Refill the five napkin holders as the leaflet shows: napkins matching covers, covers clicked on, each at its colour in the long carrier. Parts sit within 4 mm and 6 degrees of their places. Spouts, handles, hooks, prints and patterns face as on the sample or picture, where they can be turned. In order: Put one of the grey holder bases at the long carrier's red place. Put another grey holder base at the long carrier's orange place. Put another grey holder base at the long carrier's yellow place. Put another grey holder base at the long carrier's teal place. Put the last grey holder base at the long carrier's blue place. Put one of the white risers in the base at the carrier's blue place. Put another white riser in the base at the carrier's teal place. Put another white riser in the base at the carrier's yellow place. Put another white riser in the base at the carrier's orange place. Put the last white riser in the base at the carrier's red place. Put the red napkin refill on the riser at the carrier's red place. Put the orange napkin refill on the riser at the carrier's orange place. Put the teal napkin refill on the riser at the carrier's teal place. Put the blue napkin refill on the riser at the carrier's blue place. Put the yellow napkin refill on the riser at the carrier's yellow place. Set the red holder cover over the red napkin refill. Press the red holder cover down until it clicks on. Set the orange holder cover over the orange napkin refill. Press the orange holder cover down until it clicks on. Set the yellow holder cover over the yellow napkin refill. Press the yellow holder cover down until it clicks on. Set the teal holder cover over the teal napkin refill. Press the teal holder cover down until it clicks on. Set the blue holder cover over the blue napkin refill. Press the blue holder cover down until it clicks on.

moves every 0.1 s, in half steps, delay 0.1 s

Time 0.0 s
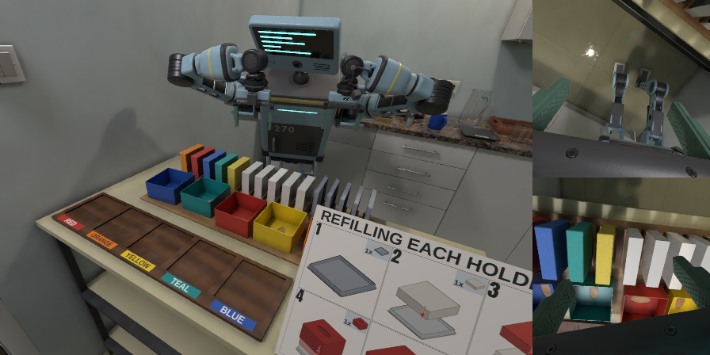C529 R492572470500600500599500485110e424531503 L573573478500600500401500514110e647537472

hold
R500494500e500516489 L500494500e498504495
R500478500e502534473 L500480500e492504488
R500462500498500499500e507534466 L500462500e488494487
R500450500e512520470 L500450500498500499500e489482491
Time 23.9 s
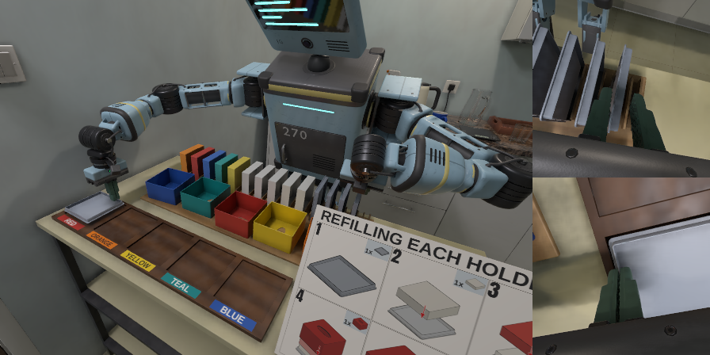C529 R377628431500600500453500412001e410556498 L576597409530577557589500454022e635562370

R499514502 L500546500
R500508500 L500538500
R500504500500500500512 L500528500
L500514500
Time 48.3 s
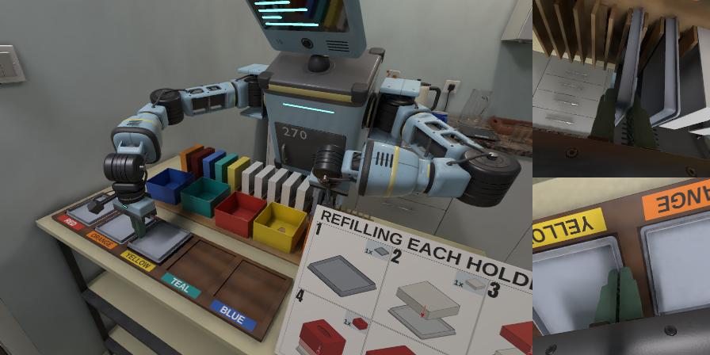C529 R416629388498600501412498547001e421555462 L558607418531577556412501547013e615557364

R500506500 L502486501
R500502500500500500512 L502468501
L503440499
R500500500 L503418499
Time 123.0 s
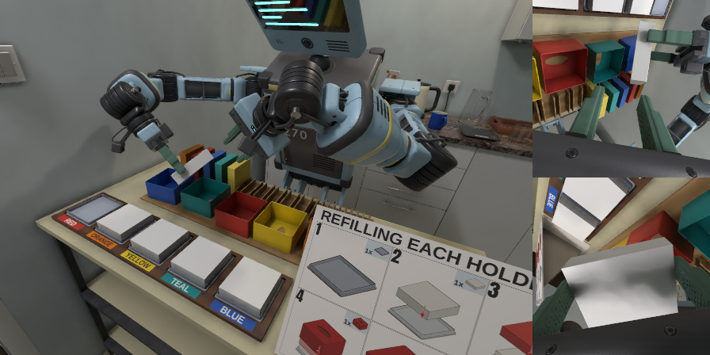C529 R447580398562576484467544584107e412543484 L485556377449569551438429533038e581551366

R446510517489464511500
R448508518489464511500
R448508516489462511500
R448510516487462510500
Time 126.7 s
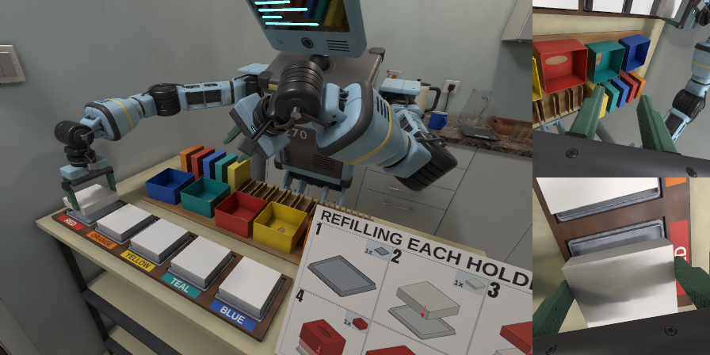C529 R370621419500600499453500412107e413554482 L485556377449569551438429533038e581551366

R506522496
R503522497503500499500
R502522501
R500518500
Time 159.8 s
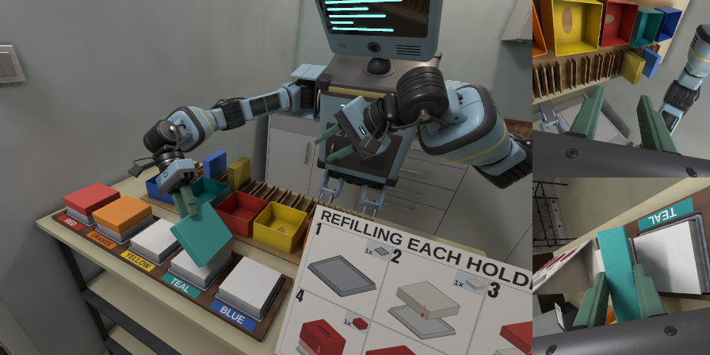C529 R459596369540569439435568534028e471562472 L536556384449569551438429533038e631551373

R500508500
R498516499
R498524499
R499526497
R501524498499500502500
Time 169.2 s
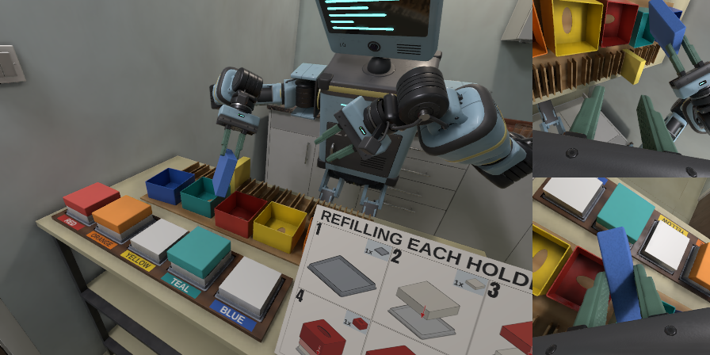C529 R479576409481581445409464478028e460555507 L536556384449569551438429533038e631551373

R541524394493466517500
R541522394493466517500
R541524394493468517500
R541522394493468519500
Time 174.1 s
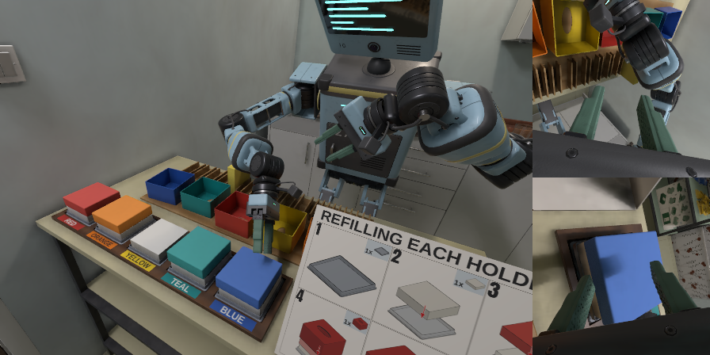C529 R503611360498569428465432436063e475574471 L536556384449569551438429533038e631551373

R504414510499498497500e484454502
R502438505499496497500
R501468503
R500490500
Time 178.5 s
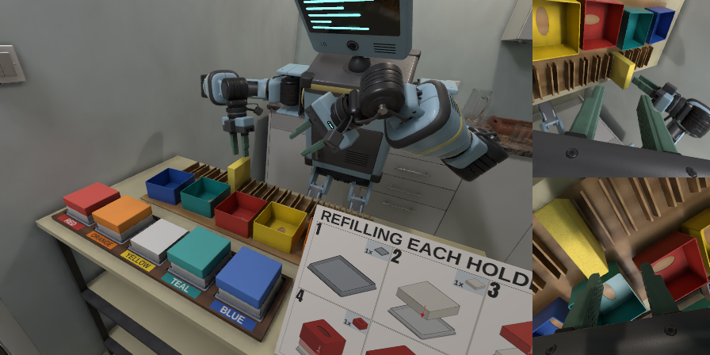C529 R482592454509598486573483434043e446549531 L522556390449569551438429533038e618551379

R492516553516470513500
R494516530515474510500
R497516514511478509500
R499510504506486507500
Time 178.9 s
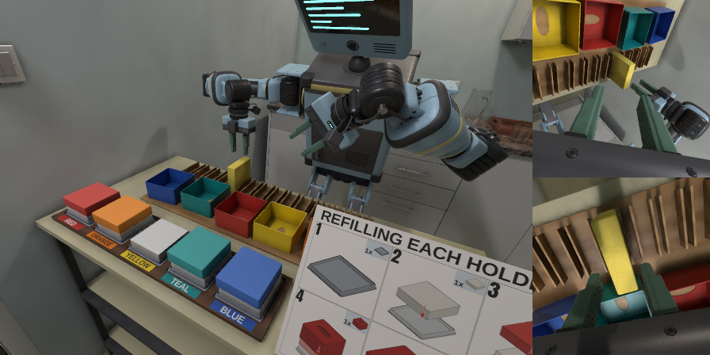C529 R481595464502600498586497450043e447549536 L522556390449569551438429533038e618551379

R500504500
R500500500502500501500
hold
R501500498500500500500
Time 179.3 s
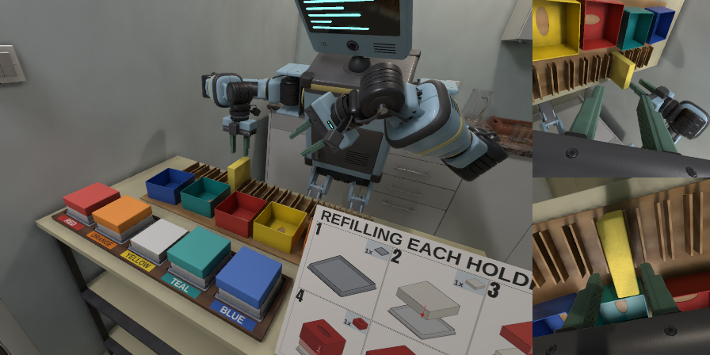C529 R481596465500600500589500453043e447549534 L522556390449569551438429533038e618551379

hold
R500500500
hold
R499508502
R499522504
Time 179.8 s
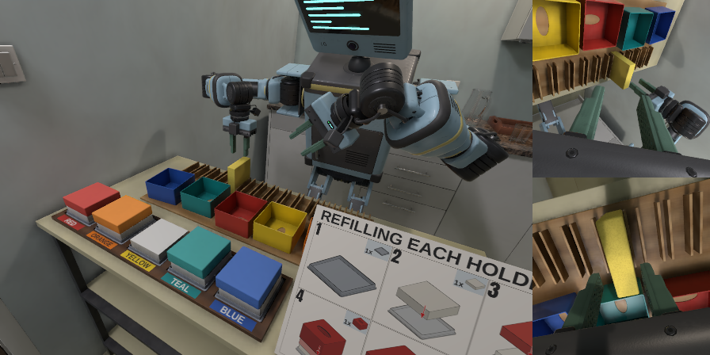C529 R481596465500600500589500454043e447549533 L522556390449569551438429533038e618551379

R500536504
R501542503
R500540500
R498532499
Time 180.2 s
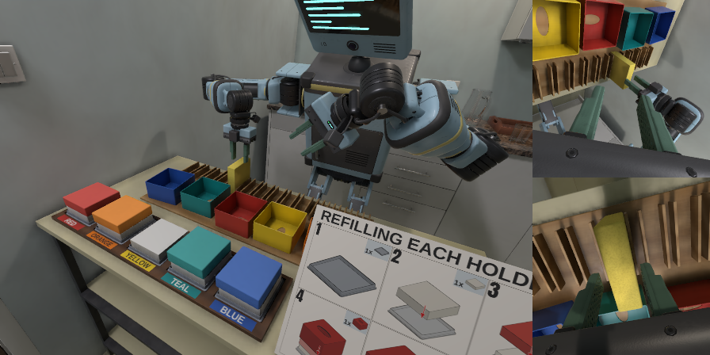C529 R481604465500600500589500454043e447551535 L522556390449569551438429533038e618551379

R500520500
R500508500
hold
hold
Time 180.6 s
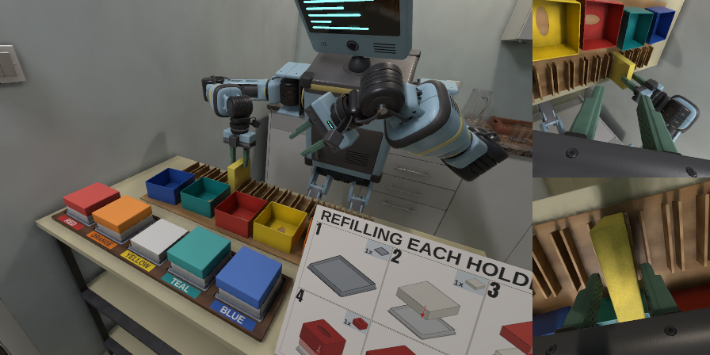C529 R480607465500600500589500454043e447552535 L522556390449569551438429533038e618551379

R500500500500500500483
hold
hold
hold
R500498500
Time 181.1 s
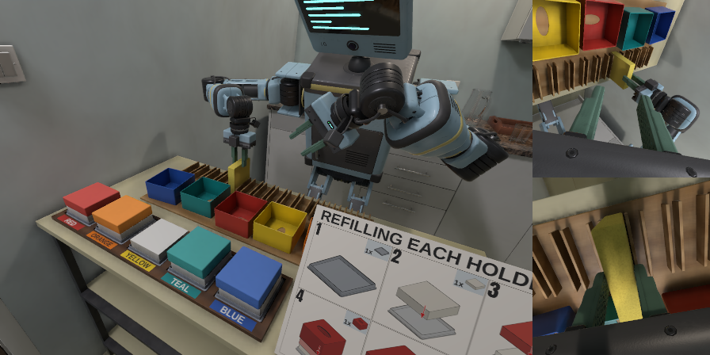C529 R480607465500600500589500454029e447552535 L522556390449569551438429533038e618551379

R500486500
R500468500500500500496e500482496
R500440500e499478497
R500416500e499478493
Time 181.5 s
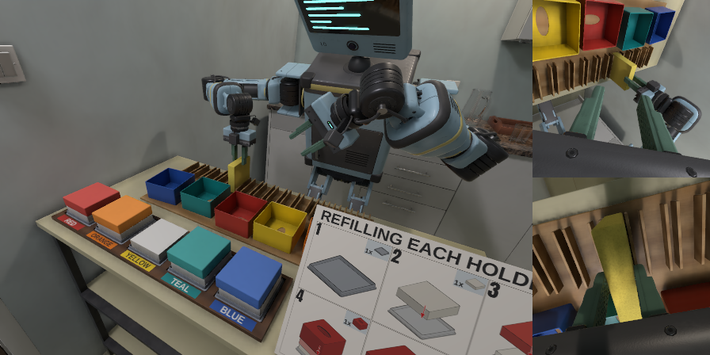C529 R481604465500600500589500454029e447551535 L522556390449569551438429533038e617551379

R500400500
R498396499
R493408486498506499500
R485434472494514498500
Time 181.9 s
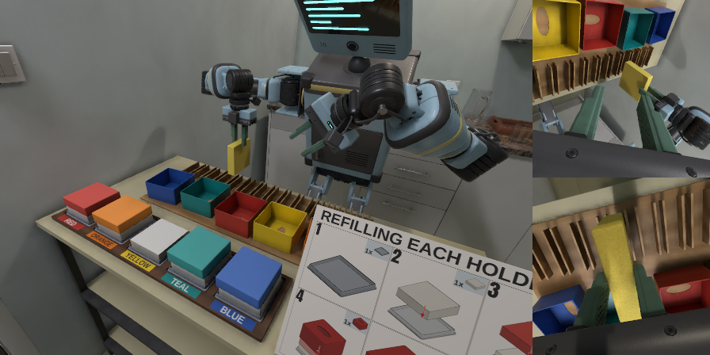C529 R480584465500600500589500454028e447546533 L522556390449569551438429533038e617551379

R474464453488524497500
R464488440484530496500
R460500432481534494500
R461502430481534494500
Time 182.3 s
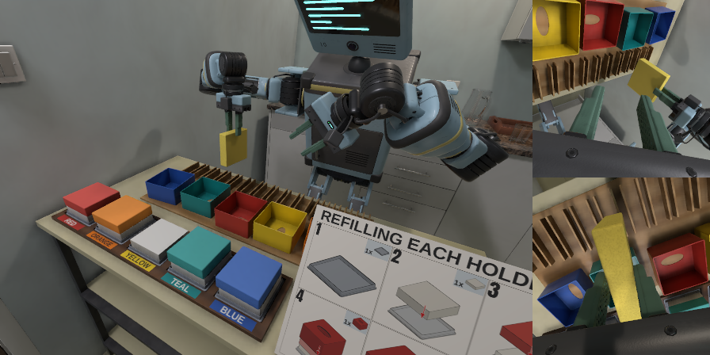C529 R475574456502600492580494440028e446544528 L522556390449569551438429533038e617551379

R461502430481534494500e498498488
R459502430481536494500
R459500432480536496500
R459504432481534494500
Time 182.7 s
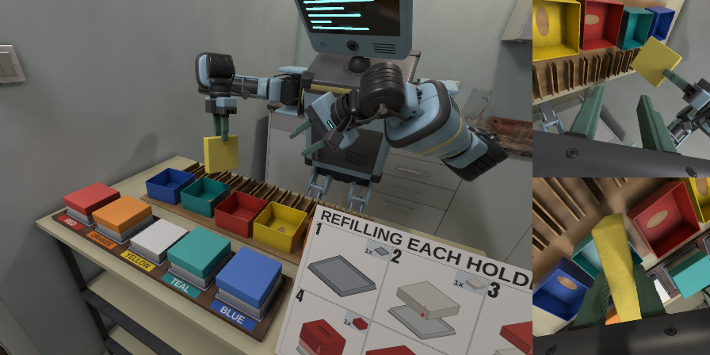C529 R467575441502598478561481423028e446544524 L522556390449569551438429533038e618551379

R459506430479534494500
R459508432481536494500
R459514432481536494500
R457518431480534496500
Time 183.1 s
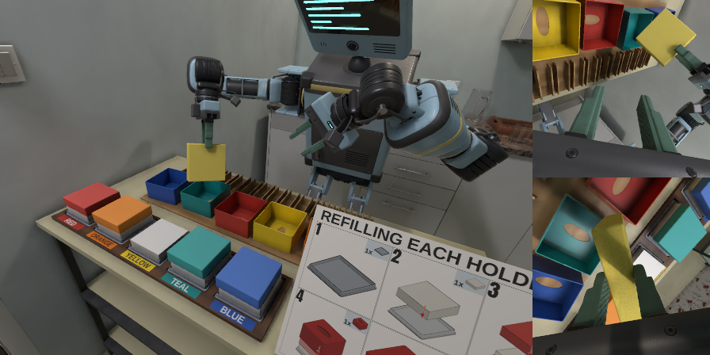C529 R458576427499594465539468414028e445546519 L522556390449569551438429533038e618551379

R457522431480534496500
R457522431481536494500
R458524433481536494500
R458524433481534494500e504510463
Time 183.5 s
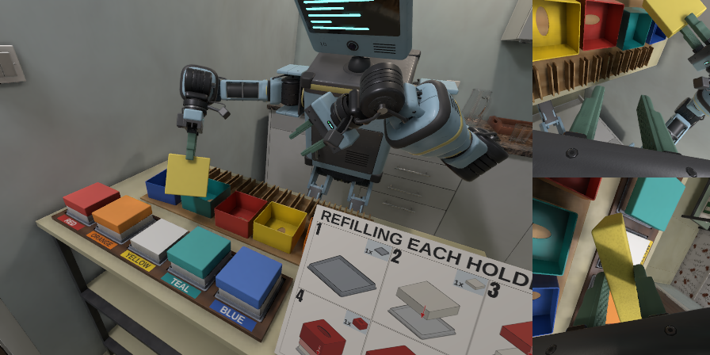C529 R448580412492588453515455412028e446550512 L522556390449569551438429533038e618551379

R458524433481534494500
R456522433481536494500
R460528439483536495500
R465534447483534495500
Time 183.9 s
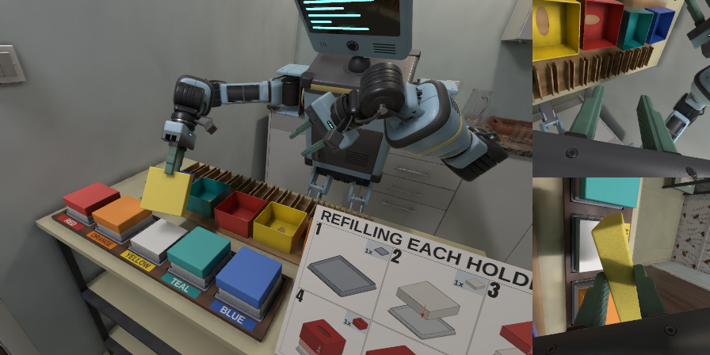C529 R439585398482581445490443419028e447553504 L522556390449569551438429533038e617551379

R475544466483532495500
R486550481483528495500
R494540493488522497500
R498526499492514499500
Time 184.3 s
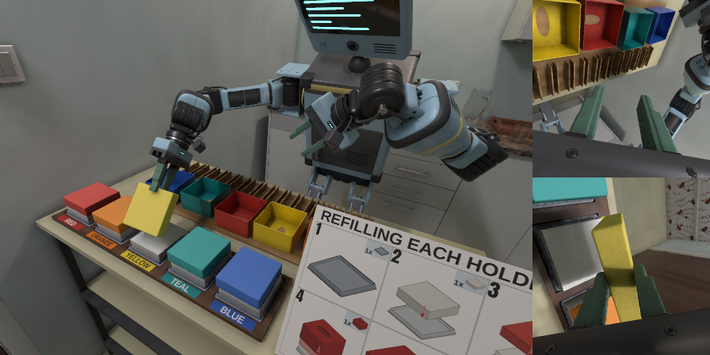C529 R433594389471575441470434431028e449558499 L522556390449569551438429533038e617551379

R502512501
hold
hold
hold
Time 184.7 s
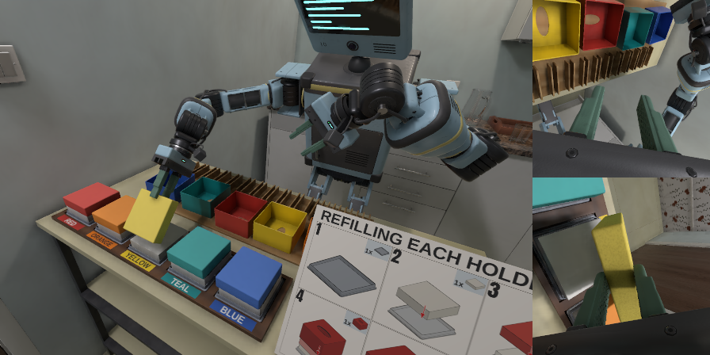C529 R433597389468573440465432436028e449560499 L522556390449569551438429533038e617551379

R498506499
R498514499
R500524500501500503500
R502528501
R502522501
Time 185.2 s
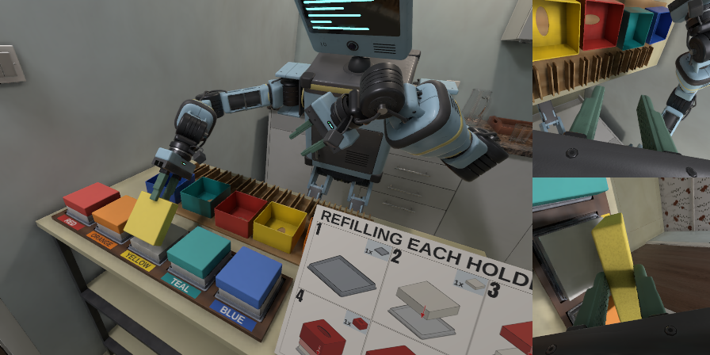C529 R433600389467573440466432435028e449562499 L522556390449569551438429533038e617551379

R501514503
R499506502502502501500
R500502500502502501535
R501500498500500500500
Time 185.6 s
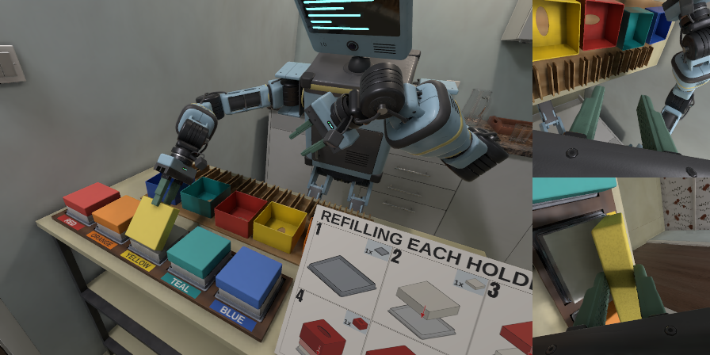C529 R433604390467573441466432435028e449563499 L522556390449569551438429533038e617551379

hold
hold
R501500503
R504510506
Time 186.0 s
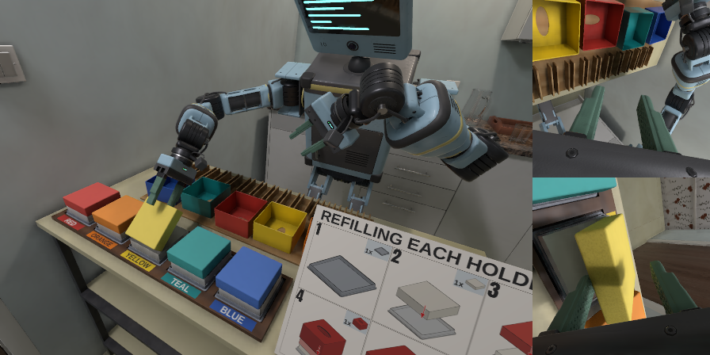C529 R433604389467573441466432435063e449563499 L522556390449569551438429533038e617551379

R506524513
R508540518
R511548522
R514546525
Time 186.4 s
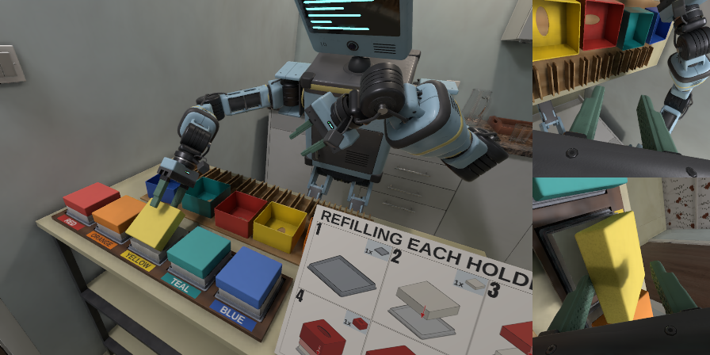C529 R434608392467573441466432435063e449565501 L522556390449569551438429533038e617551379

R514538525
R510526519
R506516511
R500508500
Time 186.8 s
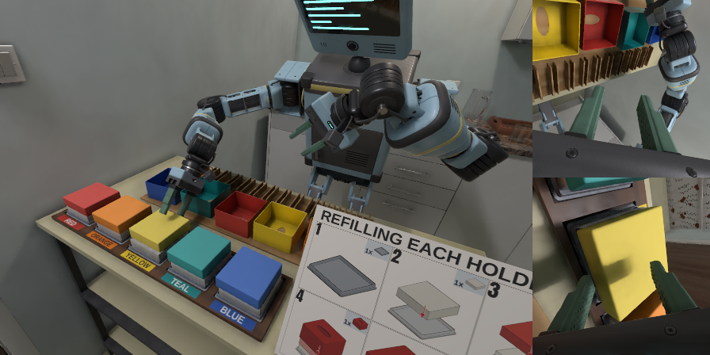C529 R437617397467573441466432435063e449568506 L522556390449569551438429533038e617551379

R496504490
R492500482e501494481
R489498480
R491500484
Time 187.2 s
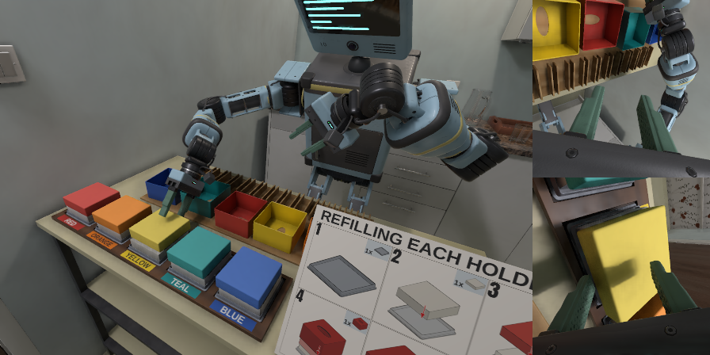C529 R436618395467573441466432435063e449568504 L522556390449569551438429533038e617551379

R495498491
R501486503
R506468513
R511448522
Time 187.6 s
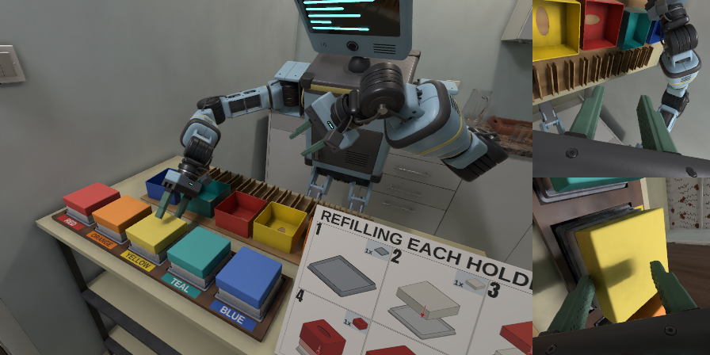C529 R435617393467573441466432435063e450567502 L522556390449569551438429533038e617551379

R514430525
R510416519
R507414509499498497500
R503438503
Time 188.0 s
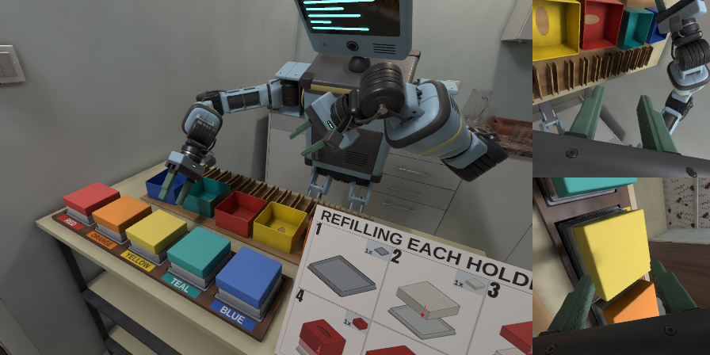C529 R437602398467573440466432435063e448562507 L522556390449569551438429533038e617551379

R500468500
hold
R500498500
hold
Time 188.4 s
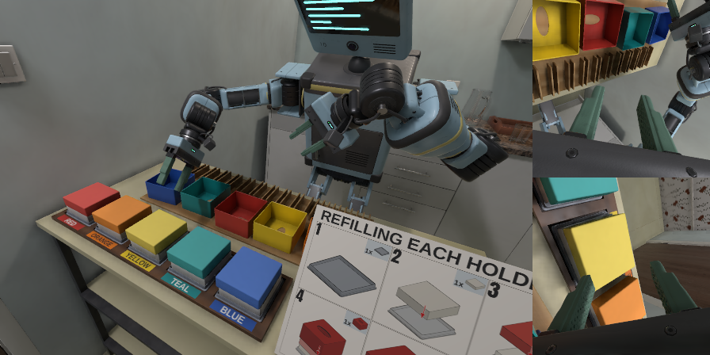C529 R438593398468573440466432435063e447559508 L522556390449569551438429533038e617551379

hold
B501500500
B508497500
B522492500
B536486500
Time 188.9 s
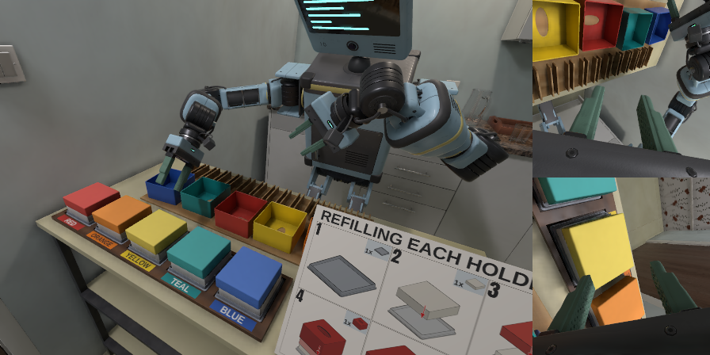C529 R437593397468573440466432436063e446559507 L521556389449569551438429533038e617551378

B547482499
B551481499
B548482499
B539485500
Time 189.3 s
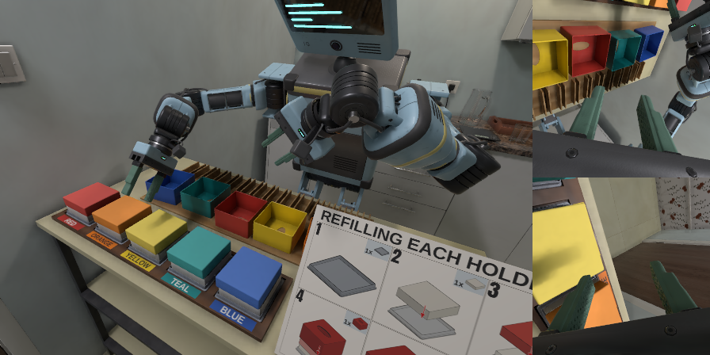C529 R420594383468573440465432435063e432559494 L504557374449569551438429533038e602551366

B526490500
hold
hold
hold
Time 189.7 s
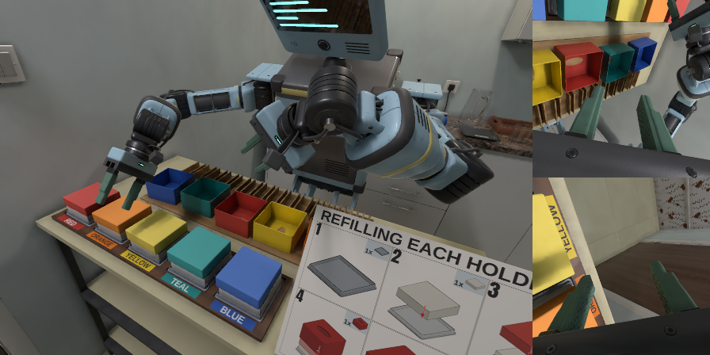C529 R412594376468574440465432435063e422559486 L496557368449569551437429533038e592551357

hold
hold
hold
hold
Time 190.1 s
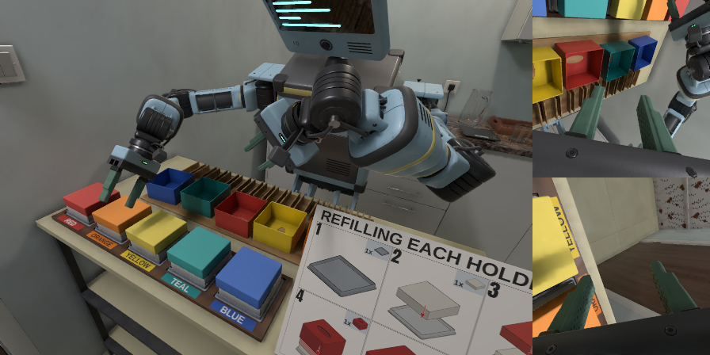C529 R413594377468573440465432435063e422559486 L497556369449569551438429533038e592551357

hold
hold
hold
L499504508498504499500
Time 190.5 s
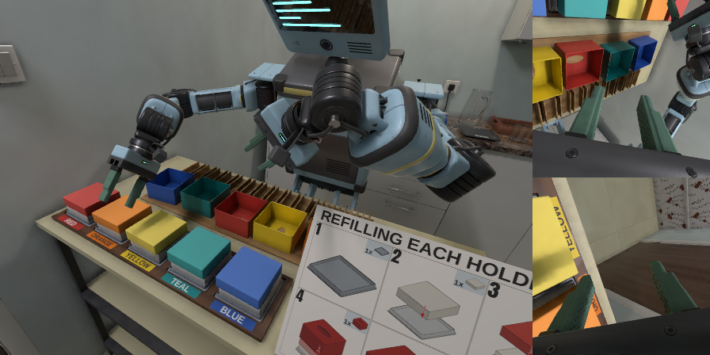C529 R413594377468573440465432435063e422559486 L497556369449569551438429533038e592551357

L501508520494510500500
L499516534487520499500
L499522545483528500478
L498526553478532500500
